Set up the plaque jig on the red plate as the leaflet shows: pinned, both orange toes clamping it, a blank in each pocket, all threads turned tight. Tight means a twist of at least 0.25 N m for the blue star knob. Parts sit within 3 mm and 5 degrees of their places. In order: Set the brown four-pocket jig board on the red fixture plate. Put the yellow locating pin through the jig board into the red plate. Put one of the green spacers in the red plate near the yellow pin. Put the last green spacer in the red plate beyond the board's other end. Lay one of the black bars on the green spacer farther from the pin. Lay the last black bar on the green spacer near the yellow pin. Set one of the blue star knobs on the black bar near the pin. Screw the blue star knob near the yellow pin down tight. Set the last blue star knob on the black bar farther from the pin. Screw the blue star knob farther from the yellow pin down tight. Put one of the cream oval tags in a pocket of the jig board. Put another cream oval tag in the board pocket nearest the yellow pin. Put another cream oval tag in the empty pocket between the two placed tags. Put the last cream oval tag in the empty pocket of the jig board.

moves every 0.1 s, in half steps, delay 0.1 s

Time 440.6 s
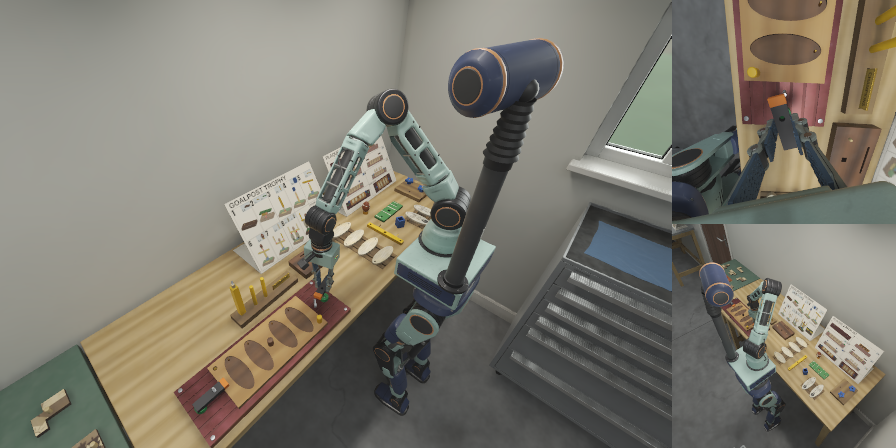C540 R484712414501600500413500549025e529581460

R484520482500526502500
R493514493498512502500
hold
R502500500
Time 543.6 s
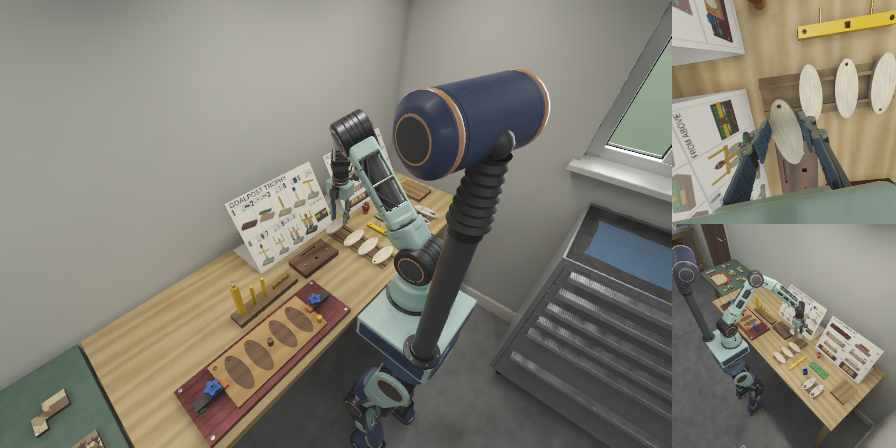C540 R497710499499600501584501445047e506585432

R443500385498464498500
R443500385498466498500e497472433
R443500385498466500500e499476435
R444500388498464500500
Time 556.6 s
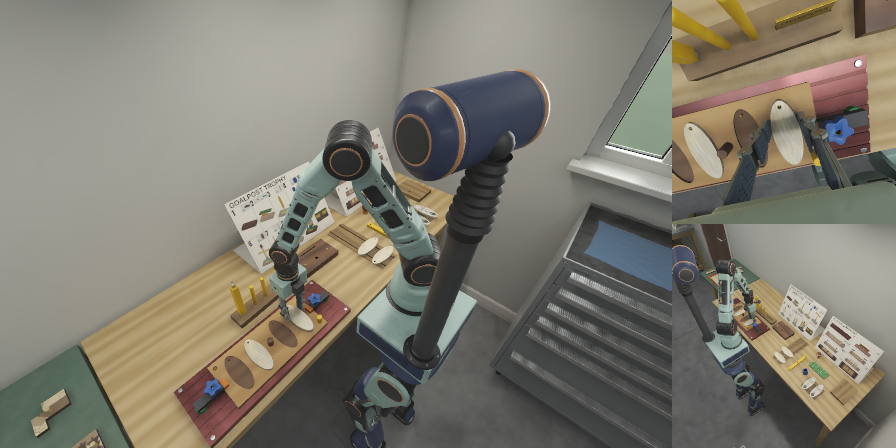C540 R460723398500600500567500574047e501574388

R500510500
hold
hold
R500500500502500500510
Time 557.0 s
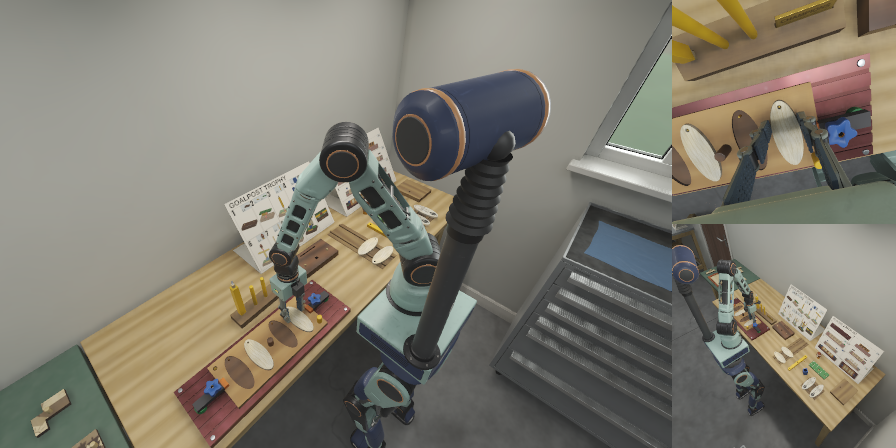C540 R460724398500600500567500574047e499575389

R500498500500500500508
R500498500
hold
hold
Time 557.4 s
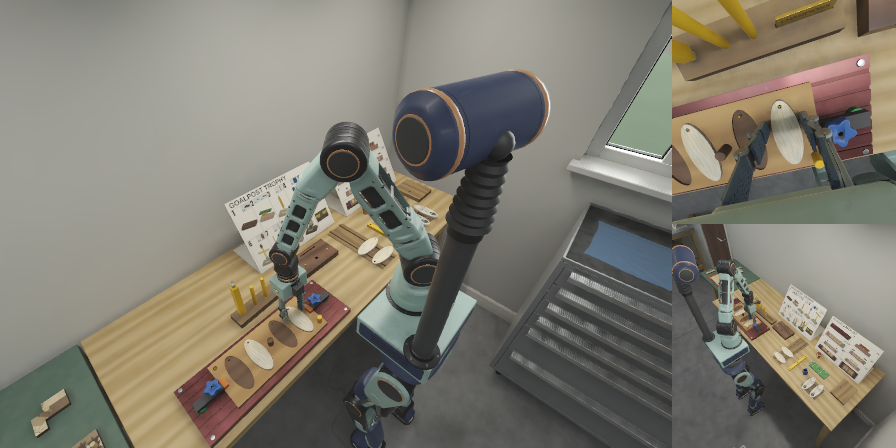C540 R460724398500600500567500574055e500575388

hold
hold
R500478502
R503456504502498500505
R517440522502490500500
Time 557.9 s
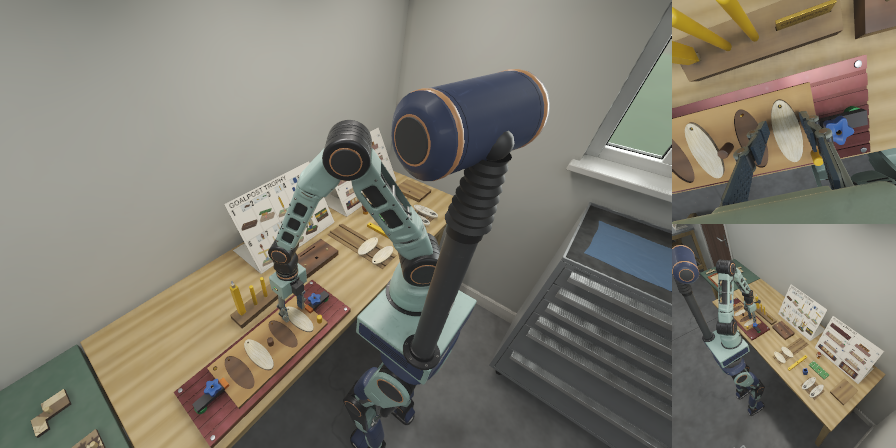C540 R460721398500600500567500574055e501574388

R530440544500480500500
R548462575500466500500
R562488595500456498500
R567500602500452498500
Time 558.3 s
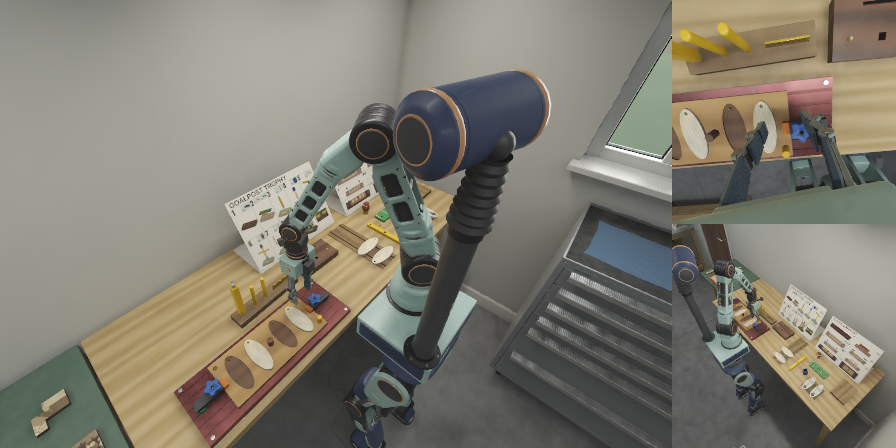C540 R468711410499600500551500586060e514567392

R567500602500450500500
R569500602502450500500
R571500604502452498500
R575502601502452498500
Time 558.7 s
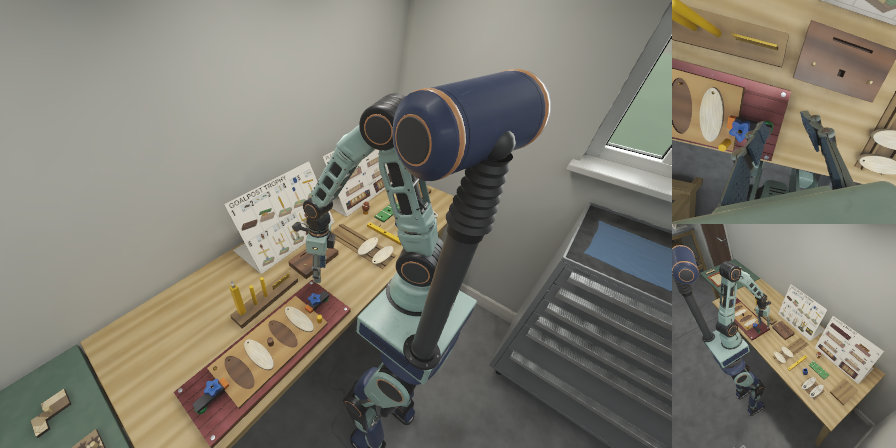C540 R483710433499600499517501599060e521566403

R578502595502450498500
R585500588502450498500
R590500581502452498500
R600500570502452498500
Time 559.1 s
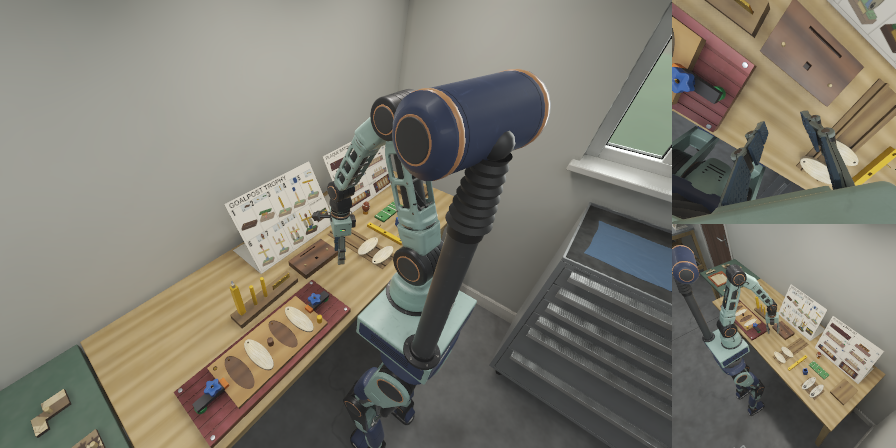C540 R501711453499600499480501598060e528566413

R609500557502450498500
R616502536502450498500
R617508518502454498500
R606522510502458498500
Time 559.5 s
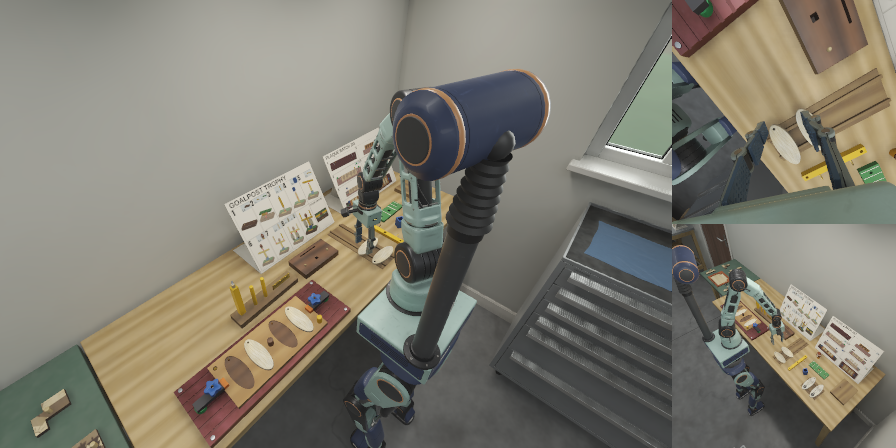C540 R525711464499600499446500584060e539566419

R584536505502466498500
R550542505500480498500
R520538501500492498500
R504524501
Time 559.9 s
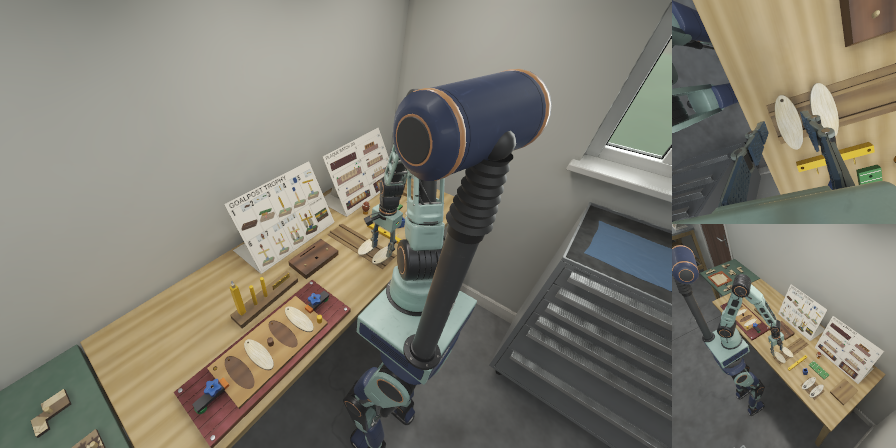C540 R540718465499600500430500571060e547569426

hold
hold
hold
hold
